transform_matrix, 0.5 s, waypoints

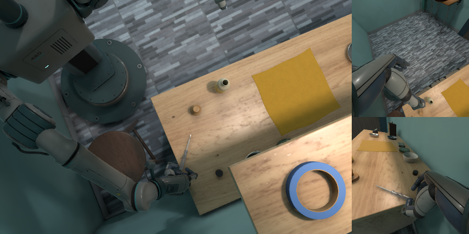R 656 66 25, -25 38 -89, 83 56 1, 8, tips 17 28 103, 18 67 104, 6 35 85, -8 31 77, -18 32 70. L 381 361 478, 44 22 -87, 86 -37 34, 93, tips 15 10 122, 21 -103 119, 4 -105 123, -13 -106 119, -28 -102 98. Camera 563 115 1001, -5 5 -100, 65 76 0
right matrix: -0.499 0.831 -0.247 0.656 0.739 0.557 0.379 0.066 0.452 0.007 -0.892 0.025; gripper: 0.008; thumb: 0.017 0.028 0.103; index: 0.018 0.067 0.104; middle: 0.006 0.035 0.085; ring: -0.008 0.031 0.077; little: -0.018 0.032 0.070
left matrix: 0.250 0.862 0.440 0.381 0.903 -0.372 0.216 0.361 0.350 0.344 -0.872 0.478; gripper: 0.093; thumb: 0.015 0.010 0.122; index: 0.021 -0.103 0.119; middle: 0.004 -0.105 0.123; ring: -0.013 -0.106 0.119; little: -0.028 -0.102 0.098

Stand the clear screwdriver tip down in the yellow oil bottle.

right matrix: -0.498 0.832 -0.244 0.656 0.737 0.554 0.388 0.066 0.458 0.014 -0.889 -0.002; gripper: 0.010; thumb: 0.017 0.027 0.104; index: 0.018 0.069 0.105; middle: 0.006 0.036 0.087; ring: -0.008 0.032 0.077; little: -0.018 0.033 0.071
left matrix: 0.250 0.862 0.440 0.381 0.903 -0.372 0.216 0.361 0.350 0.344 -0.871 0.478
